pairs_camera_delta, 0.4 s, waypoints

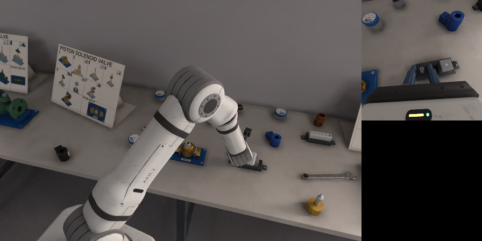R 241 147 1055, 23 18 96, 93 24 -27, 29. Base. Camera 849, 1 -75 -67

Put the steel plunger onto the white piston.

position x=+0 y=+0 z=+0 rotation rx=+0.1 ry=+0.1 rz=+0.0 grip=-29 | base forward=+0 left=+0 turn_left=+0.0
